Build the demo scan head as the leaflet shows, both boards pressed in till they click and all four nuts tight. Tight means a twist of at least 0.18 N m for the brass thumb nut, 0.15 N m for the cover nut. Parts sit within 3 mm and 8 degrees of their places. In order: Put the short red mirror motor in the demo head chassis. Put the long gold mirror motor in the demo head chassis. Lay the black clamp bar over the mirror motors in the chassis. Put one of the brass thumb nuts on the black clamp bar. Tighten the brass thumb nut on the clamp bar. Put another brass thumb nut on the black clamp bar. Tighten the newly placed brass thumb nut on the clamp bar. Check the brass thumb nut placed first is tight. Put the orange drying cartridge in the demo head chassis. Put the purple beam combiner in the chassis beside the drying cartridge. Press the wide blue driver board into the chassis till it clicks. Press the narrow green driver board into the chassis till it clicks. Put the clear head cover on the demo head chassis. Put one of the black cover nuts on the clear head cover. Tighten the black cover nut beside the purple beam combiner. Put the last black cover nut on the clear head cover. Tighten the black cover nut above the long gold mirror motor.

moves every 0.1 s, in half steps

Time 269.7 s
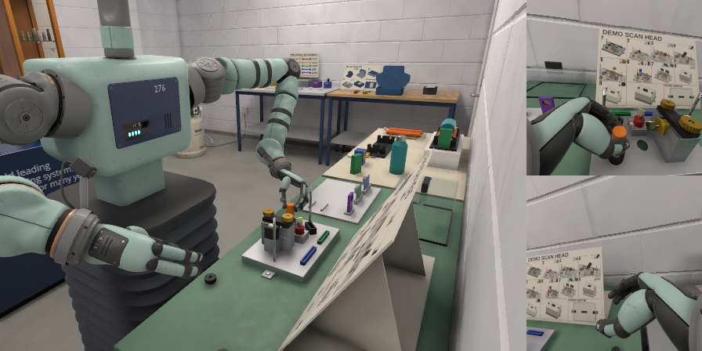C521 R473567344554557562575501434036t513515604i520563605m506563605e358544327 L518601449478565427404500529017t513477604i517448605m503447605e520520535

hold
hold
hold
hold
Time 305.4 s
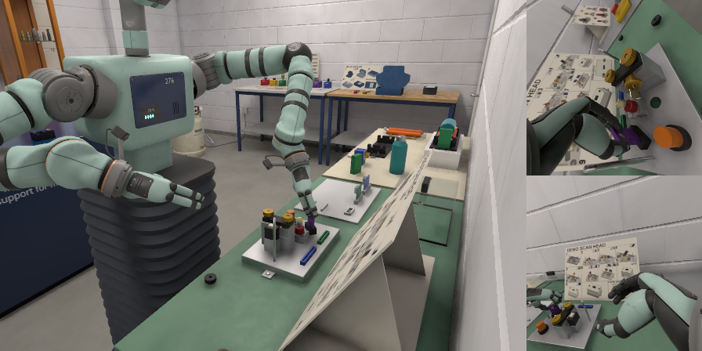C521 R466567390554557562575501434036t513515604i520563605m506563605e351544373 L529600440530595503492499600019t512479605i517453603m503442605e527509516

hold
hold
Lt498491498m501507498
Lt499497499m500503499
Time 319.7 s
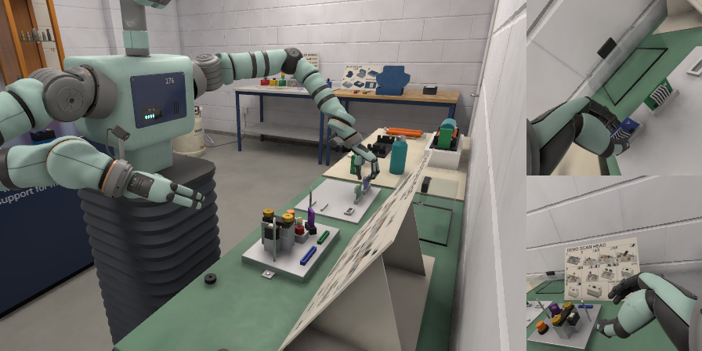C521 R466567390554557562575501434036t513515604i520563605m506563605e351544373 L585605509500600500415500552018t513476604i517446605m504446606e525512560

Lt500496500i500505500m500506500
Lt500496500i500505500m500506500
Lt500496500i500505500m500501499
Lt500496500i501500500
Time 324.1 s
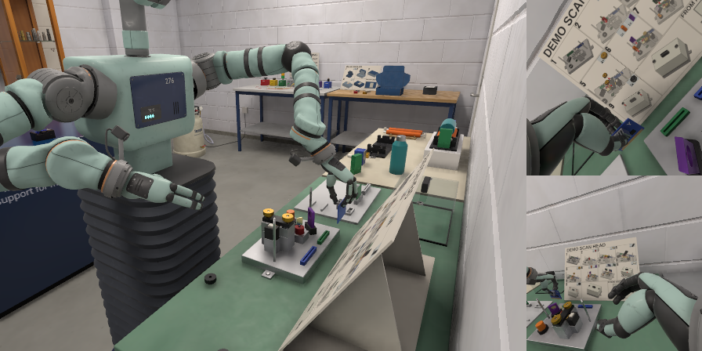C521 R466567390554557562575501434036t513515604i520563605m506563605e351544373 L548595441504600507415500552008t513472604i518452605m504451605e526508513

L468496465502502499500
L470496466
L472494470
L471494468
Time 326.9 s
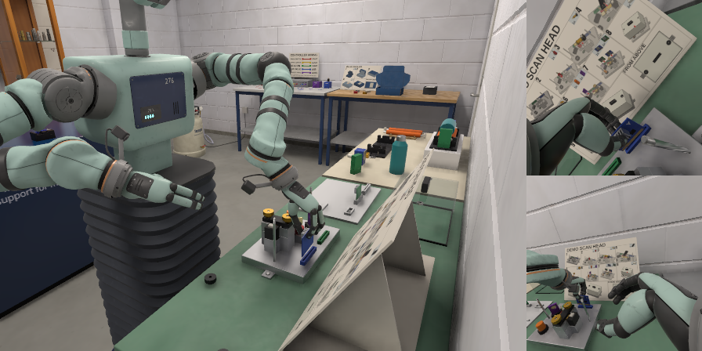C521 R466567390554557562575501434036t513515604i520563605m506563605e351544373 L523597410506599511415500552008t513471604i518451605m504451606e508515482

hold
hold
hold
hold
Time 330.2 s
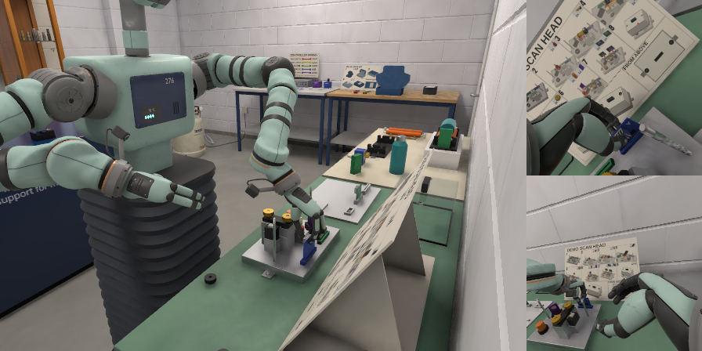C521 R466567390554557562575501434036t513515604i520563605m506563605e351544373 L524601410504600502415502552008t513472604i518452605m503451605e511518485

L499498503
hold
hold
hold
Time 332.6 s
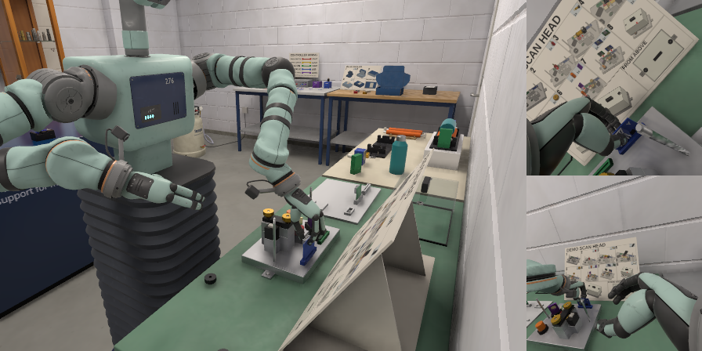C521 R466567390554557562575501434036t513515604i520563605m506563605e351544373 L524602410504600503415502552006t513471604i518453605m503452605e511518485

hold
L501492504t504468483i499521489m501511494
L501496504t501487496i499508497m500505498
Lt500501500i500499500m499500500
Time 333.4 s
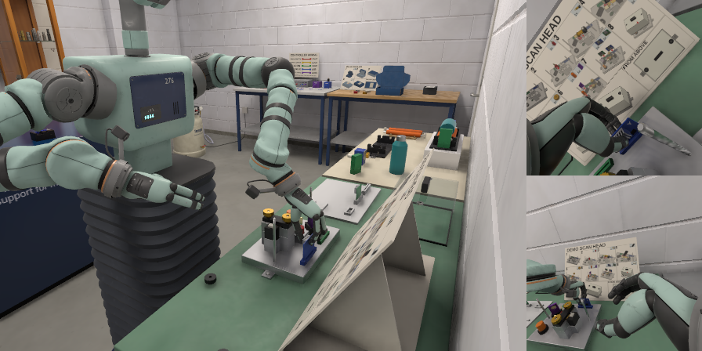C521 R466567390554557562575501434036t513515604i520563605m506563605e351544373 L524602410504600503415502552012t513474604i518449605m503449605e511518485

Lt499507500i500493500m500493500
hold
Lt500503500
hold
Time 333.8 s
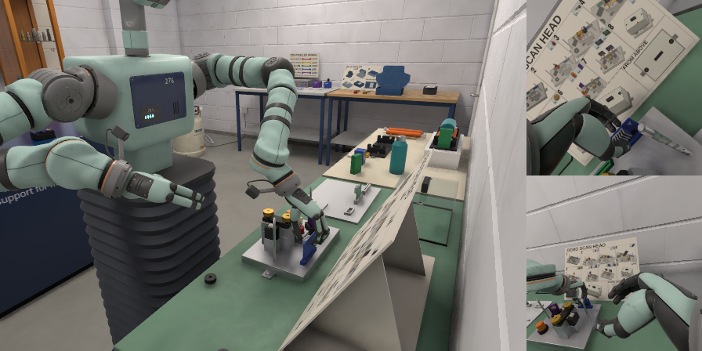C521 R466567390554557562575501434036t513515604i520563605m506563605e351544373 L524602410504600503415502552024t513480604i518443605m503443605e511518485

Lt500499500i500499500
hold
hold
hold
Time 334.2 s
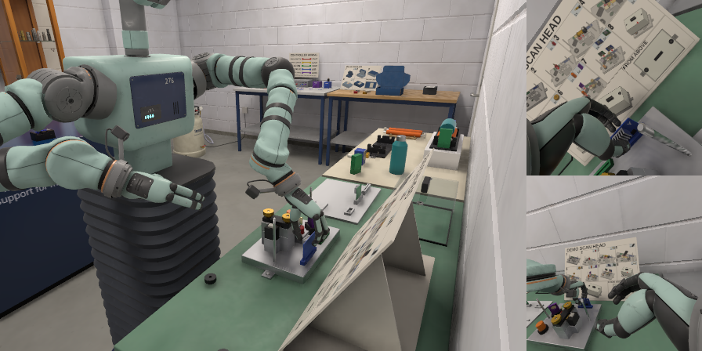C521 R466567390554557562575501434036t513515604i520563605m506563605e351544373 L524602410504600503415502552024t513479604i518442605m503443605e511518485

hold
hold
hold
hold
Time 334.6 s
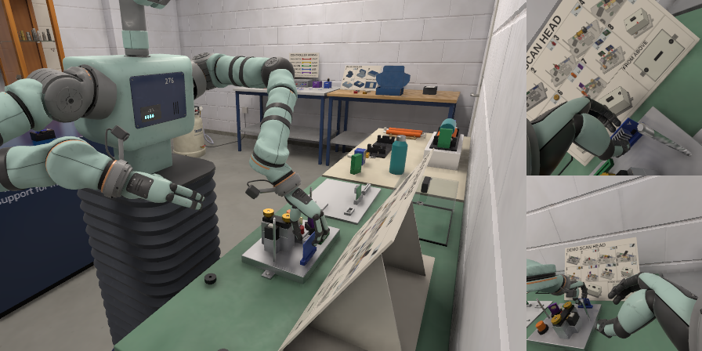C521 R466567390554557562575501434036t513515604i520563605m506563605e351544373 L524602410504600503415502552024t513479604i518442605m503443605e511518485

hold
hold
hold
hold
hold
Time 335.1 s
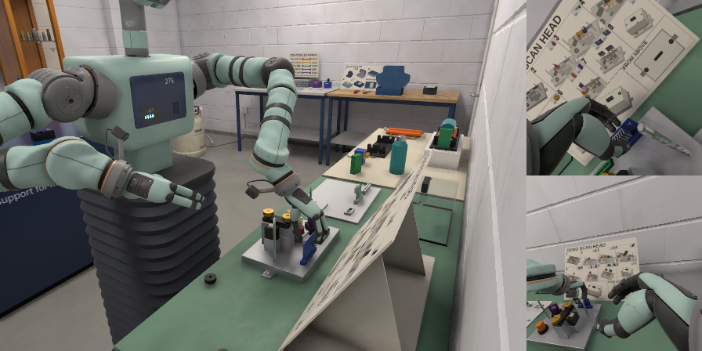C521 R466567390554557562575501434036t513515604i520563605m506563605e351544373 L524602410504600503415502552024t513479604i518442605m503443605e511518485

hold
hold
hold
hold
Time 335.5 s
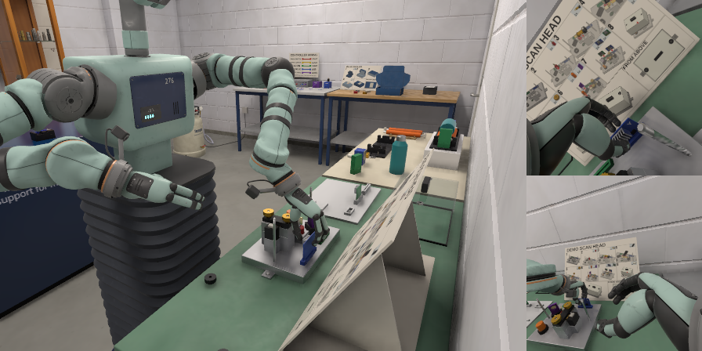C521 R466567390554557562575501434036t513515604i520563605m506563605e351544373 L524602410504600503415502552024t513479604i518442605m503443605e511518485

hold
hold
hold
hold
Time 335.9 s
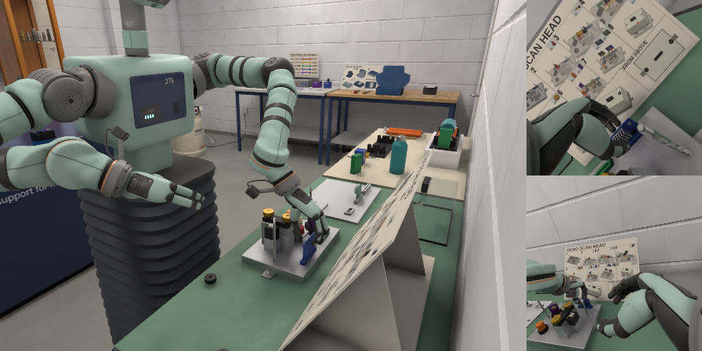C521 R466567390554557562575501434036t513515604i520563605m506563605e351544373 L524602410504600503415502552024t513479604i518442605m503443605e511518485

hold
hold
hold
hold
hold
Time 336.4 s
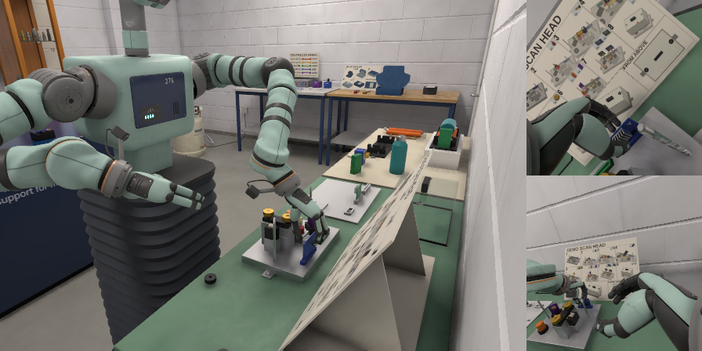C521 R466567390554557562575501434036t513515604i520563605m506563605e351544373 L524602410504600503415502552024t513479604i518442605m503443605e511518485

L499478503t500501500i500499500m500498500
L497458503t500503500i500497500m500497500
L498448507m500497500
L504448511
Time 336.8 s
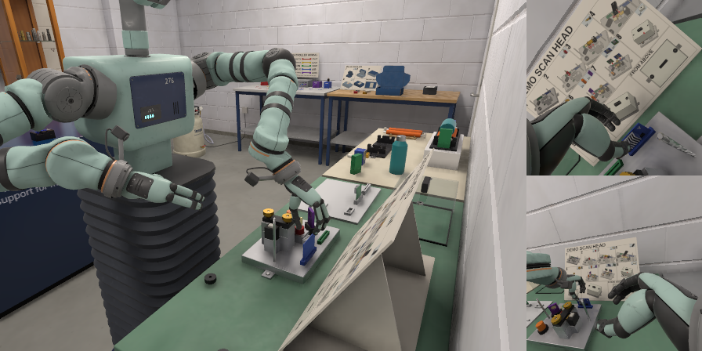C521 R466567390554557562575501434036t513515604i520563605m506563605e351544373 L524594411504600502415502552029t513481604i518440605m503440605e512513486

L509466518
L514484527498500501500
L523494538
L528496547499500503500
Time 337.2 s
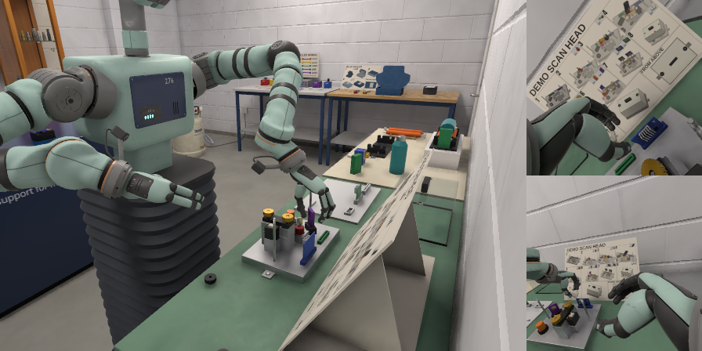C521 R466567390554557562575501434036t513515604i520563605m506563605e351544373 L528591417504600501415503552030t513482604i518439605m503439605e515508492

L524496542499500503500
L520496535499500503500
L520498537497500503500
L524498540
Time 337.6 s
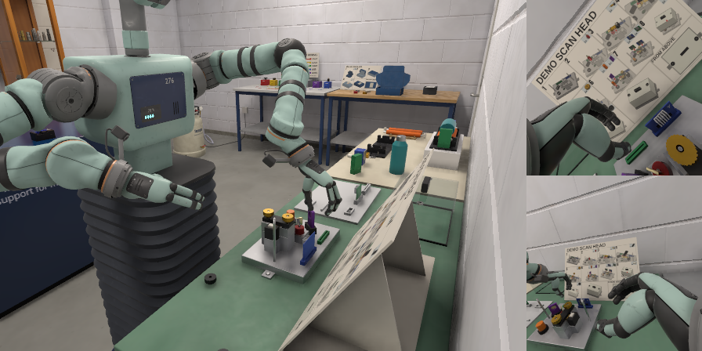C521 R466567390554557562575501434036t513515604i520563605m506563605e351544373 L533591425502600499415502552030t513482604i518439605m503439605e520507500

L524496540498500501500
L521496539499500503500
L520496537499500503500
L520496535498500501500
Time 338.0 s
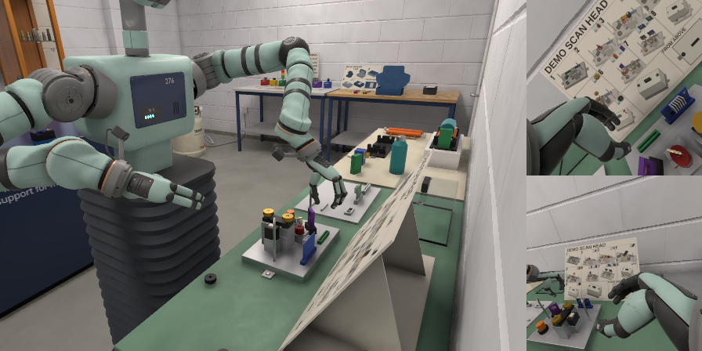C521 R466567390554557562575501434036t513515604i520563605m506563605e351544373 L538590432501600498415501552030t513482604i518439605m503439605e524505508

L523498538498500501500
L524498542497500503500
L521496539
L520496535498500501500
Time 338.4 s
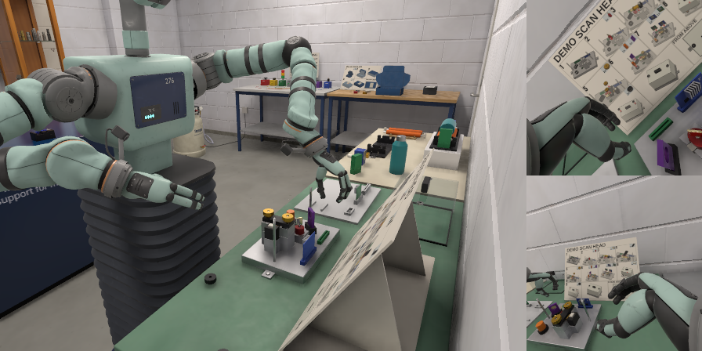C521 R466567390554557562575501434036t513515604i520563605m506563605e351544373 L543590441499600496415501552030t513482604i518439605m503439605e526505517

L523496538498500501500
L524496542497500503500
L522498541
L520498535498500501500
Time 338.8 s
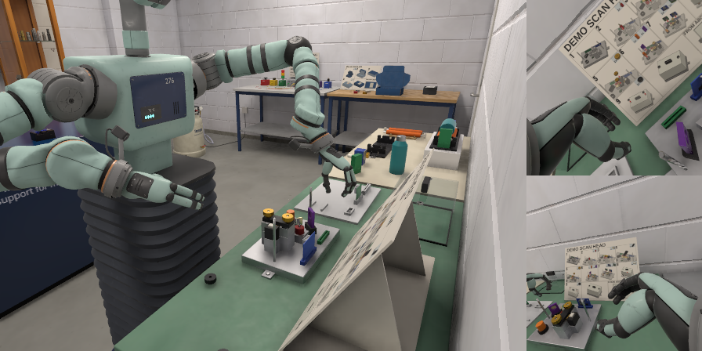C521 R466567390554557562575501434036t513515604i520563605m506563605e351544373 L548590449498600495415501552030t513482604i518439605m503439605e528505526

L521496535498500501500
L523496538
L522496541499500503500
L522496541497500503500
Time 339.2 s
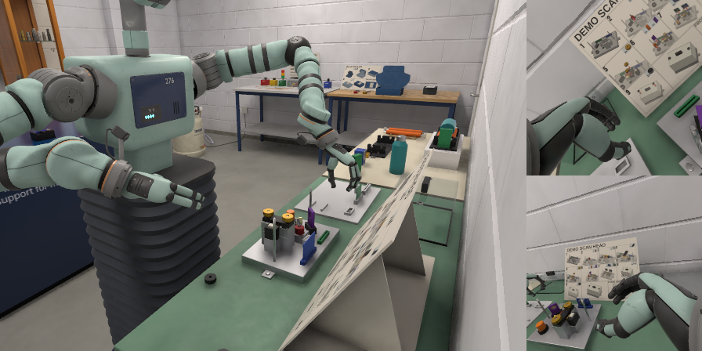C521 R466567390554557562575501434036t513515604i520563605m506563605e351544373 L553590457496600493415501552030t513482604i518439605m503439605e528504533

L520498537
L520498535498500501500
L523496538498500501500
L524496542496500501500
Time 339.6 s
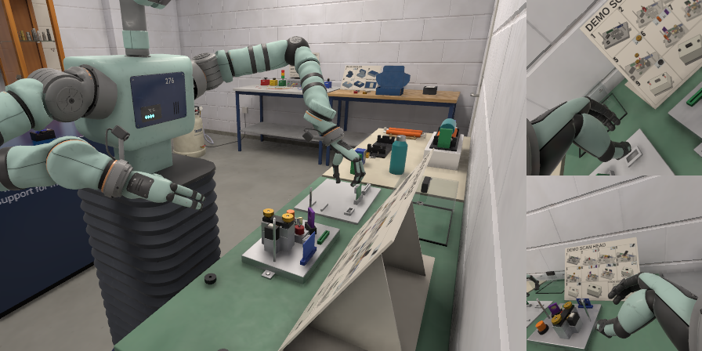C521 R466567390554557562575501434036t513515604i520563605m506563605e351544373 L558590466495600491415501552030t513482604i518439605m503439605e528504541

L523496538
L519496534498500501500
L520498535499500503500
L524498540499500503500
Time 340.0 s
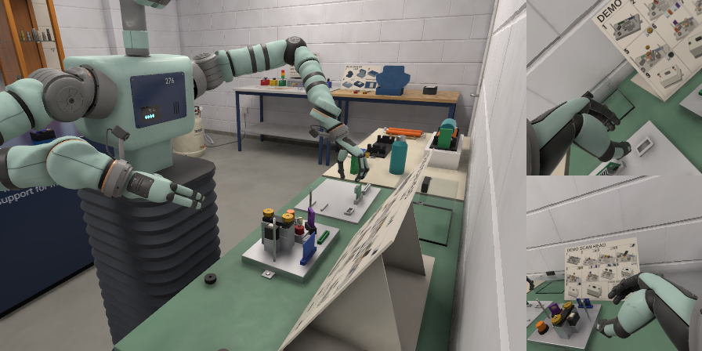C521 R466567390554557562575501434036t513515604i520563605m506563605e351544373 L563590473494599490415500553030t513482604i518439605m503439605e527504548

L524496540498500501500
L520496537496500501500
L520498535
L520498537498498501500
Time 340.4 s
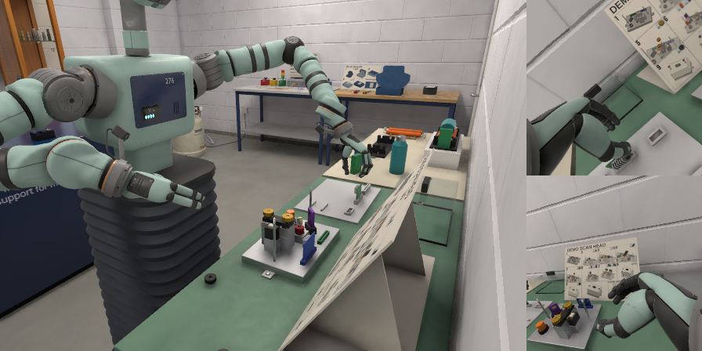C521 R466567390554557562575501434036t513515604i520563605m506563605e351544373 L568590481493599488415500552030t513482604i518439605m503439605e526504554

L524496540498498501500
L525496544497500503500
L526496546
L525496544498500501500
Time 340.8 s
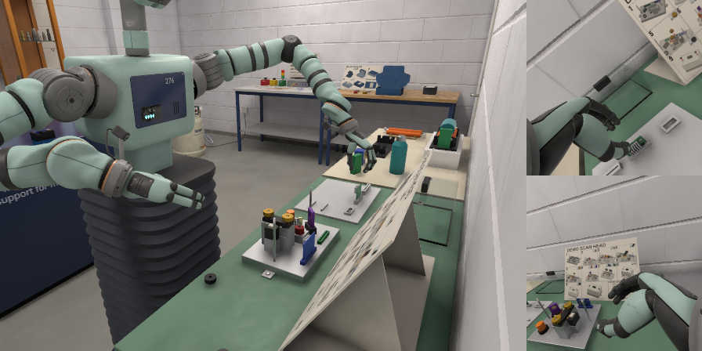C521 R466567390554557562575501434036t513515604i520563605m506563605e351544373 L574589491491599486415500552030t513482604i518439605m503439605e524502558

L514496527498500501500
hold
hold
hold
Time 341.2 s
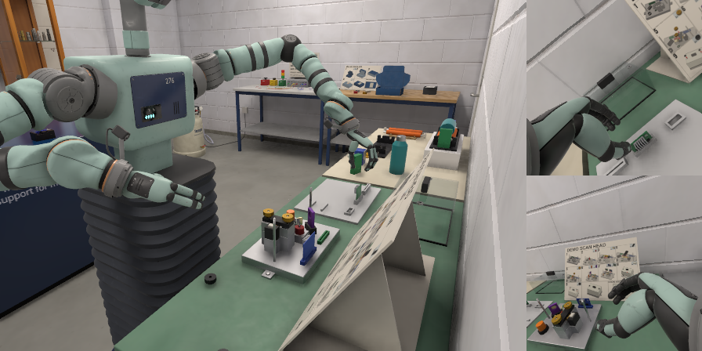C521 R466567390554557562575501434036t513515604i520563605m506563605e351544373 L575589493491599486415500552030t513482604i518439605m503439605e524502559

hold
hold
hold
hold
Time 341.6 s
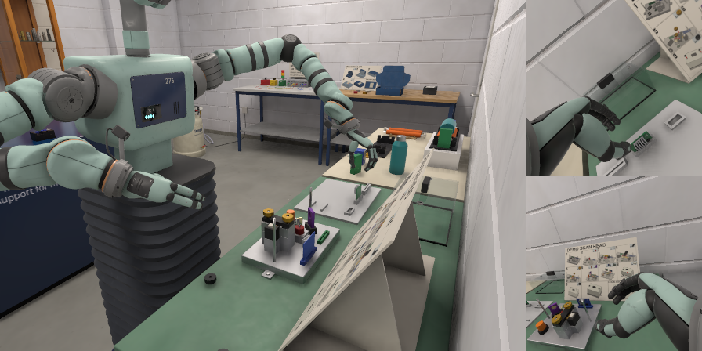C521 R466567390554557562575501434036t513515604i520563605m506563605e351544373 L575589493491599486415500552030t513482604i518439605m503439605e524502559

L497498499
hold
hold
hold
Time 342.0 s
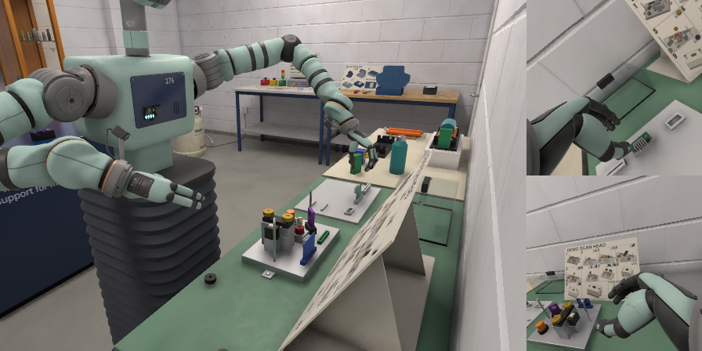C521 R466567390554557562575501434036t513515604i520563605m506563605e351544373 L575589493491599486415500552030t513482604i518439605m503439605e524502559

hold
hold
hold
hold
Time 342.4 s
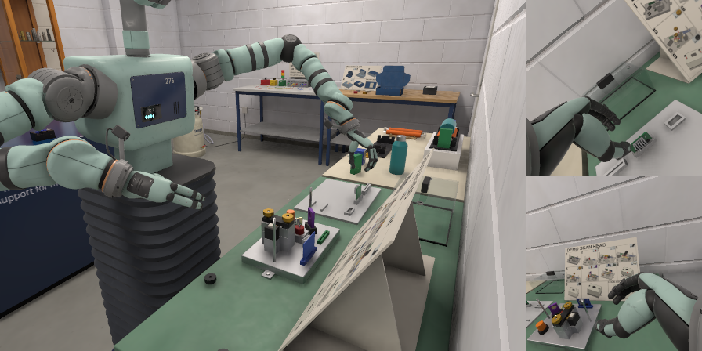C521 R466567390554557562575501434036t513515604i520563605m506563605e351544373 L575589493491599486415500552030t513482604i518439605m503439605e524502559

hold
hold
hold
hold
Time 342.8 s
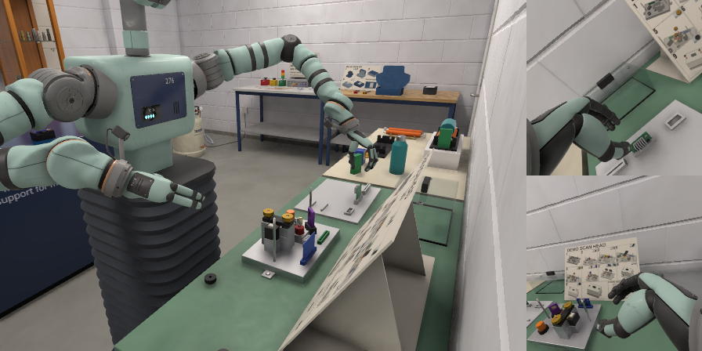C521 R466567390554557562575501434036t513515604i520563605m506563605e351544373 L575589493491599486415500552030t513482604i518439605m503439605e524502559

hold
hold
hold
hold
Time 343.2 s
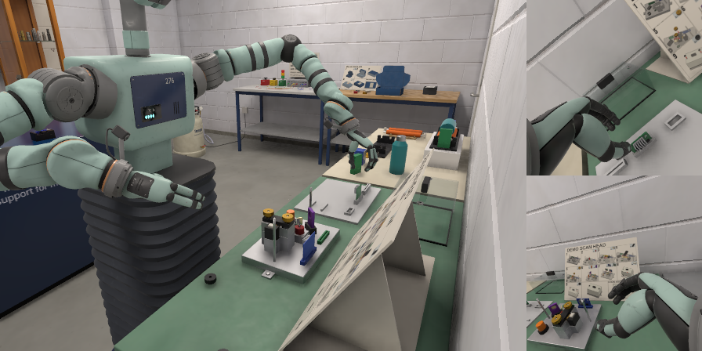C521 R466567390554557562575501434036t513515604i520563605m506563605e351544373 L575589493491599486415500552030t513482604i518439605m503439605e524502559

hold
hold
hold
hold
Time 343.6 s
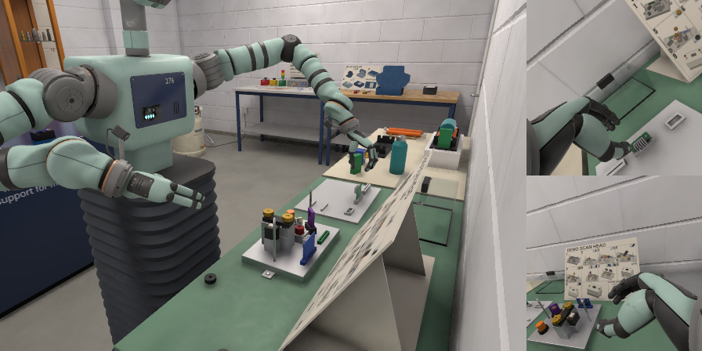C521 R466567390554557562575501434036t513515604i520563605m506563605e351544373 L575589493491599486415500552030t513482604i518439605m503439605e524502559

hold
hold
L496510500t500498500i500501500m500501500
L494524496t501491499i500505499m500503499
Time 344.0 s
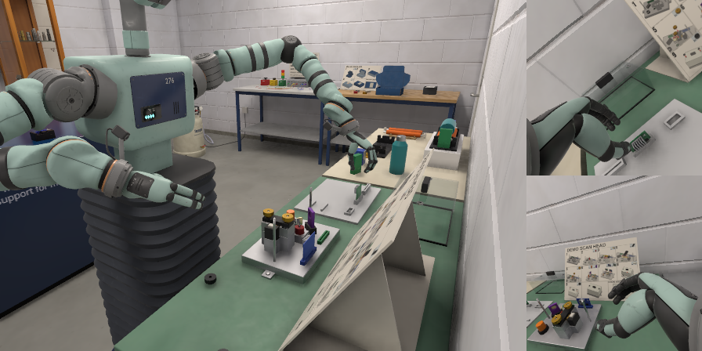C521 R466567390554557562575501434036t513515604i520563605m506563605e351544373 L575591492491599486415500552029t513481604i518440605m503440605e524503558

L493536494t500497500i500501500m500501500
L493544494t500501500
L496542495
L496536495
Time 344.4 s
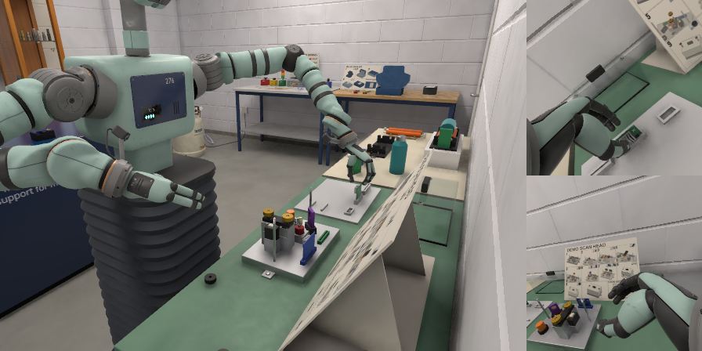C521 R466567390554557562575501434036t513515604i520563605m506563605e351544373 L574601491491599486415500552026t513480604i518441605m503441605e526510557

L495528498497500499500
L495522498
L496512500
hold
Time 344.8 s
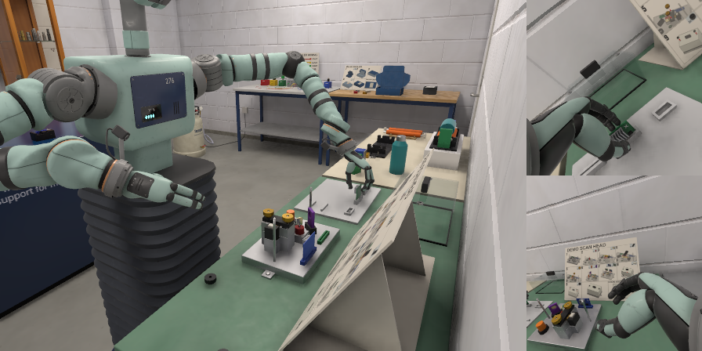C521 R466567390554557562575501434036t513515604i520563605m506563605e351544373 L573605490491598485415500552027t513480604i518441605m503441605e526515557

hold
hold
hold
hold
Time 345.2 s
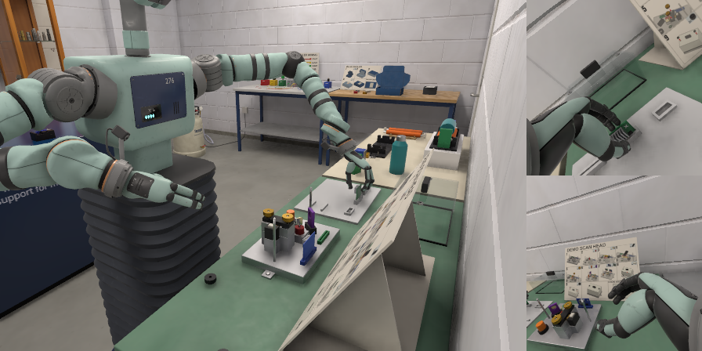C521 R466567390554557562575501434036t513515604i520563605m506563605e351544373 L573605490491598485415500552027t513480604i518441605m503441605e526515557

hold
hold
Lt500497500i500503500m500504500
Lt500496500i500504500m500505500
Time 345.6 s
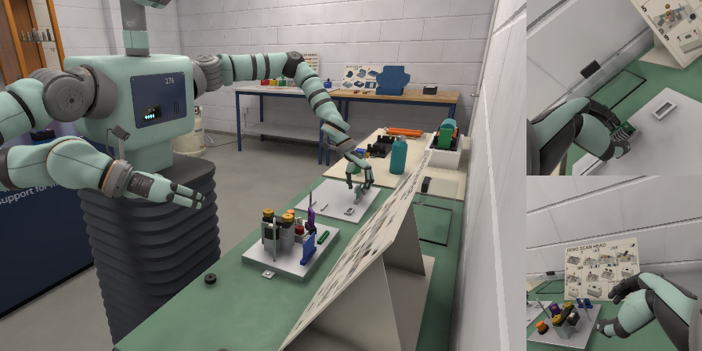C521 R466567390554557562575501434036t513515604i520563605m506563605e351544373 L573605490491598485415500552024t513479604i518442605m503443605e526515557

Li500504500m500505500
Lt500497500i500504500m500505500
Lt500497500i500504500m500505500
Lt500497500i500504500m500505500
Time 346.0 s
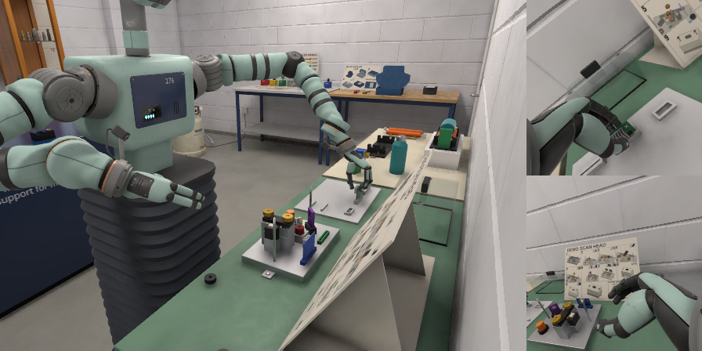C521 R466567390554557562575501434036t513515604i520563605m506563605e351544373 L573605490491598485415500552016t513476604i518446605m503448605e526515557

Lt500497500i500504500m500506500
Lt500497500i500504500m500500499
Lt500496500i500505500m500500499
Li500501500
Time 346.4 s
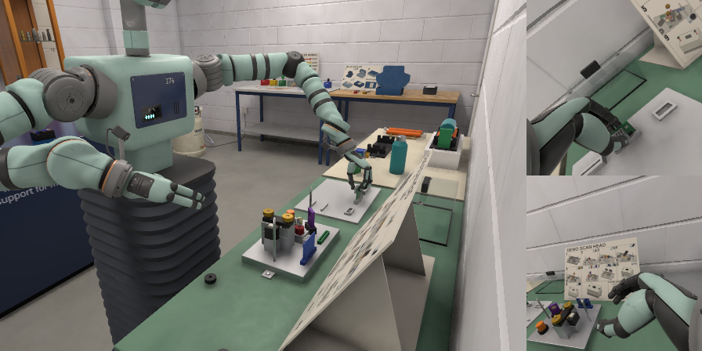C521 R466567390554557562575501434036t513515604i520563605m506563605e351544373 L573605490491598485415501552010t513472604i518450606m503449605e526515557

Lt499500500i500502500m500501500
Lt500497499i500504498m500503499
Lt501493497i499508497m500504498
Lt501490497i499508497m500505498
L499492503t501491497
L499476503
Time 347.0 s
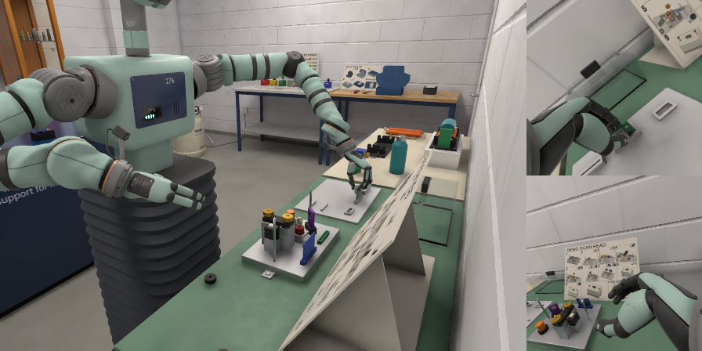C521 R466567390554557562575501434036t513515604i520563605m506563605e351544373 L574605490491598485415500552008t513471604i517451605m503450605e526515557

L496462500
L492462496
L489468489502500499500
L484478474
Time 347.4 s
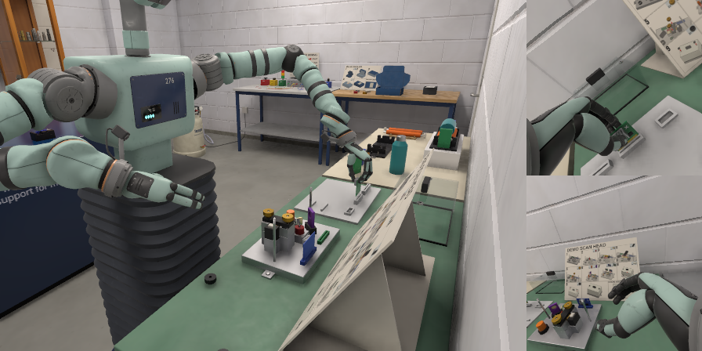C521 R466567390554557562575501434036t513515604i520563605m506563605e351544373 L572598489492599485415501552008t513471604i517451605m503451605e526510558

L479486465502500499500
L477492466
L480492469502500499500
L477492468
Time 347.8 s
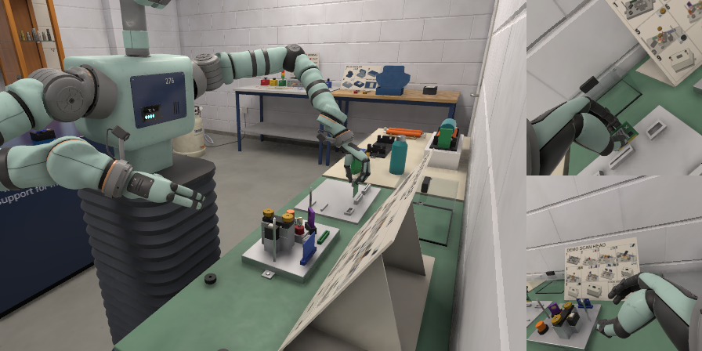C521 R466567390554557562575501434036t513515604i520563605m506563605e351544373 L568596481492599487415500552008t513471604i517451605m503451605e526510554

L477490466
L478492470502500499500
L478494470
L481494473
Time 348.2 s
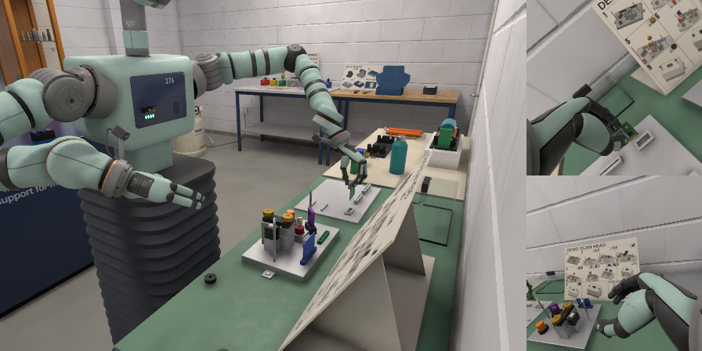C521 R466567390554557562575501434036t513515604i520563605m506563605e351544373 L564595474492599488415500552008t513471604i517451605m503451605e528510550

L481494473501500497500
L480494469
L477494466502500499500
L477494468
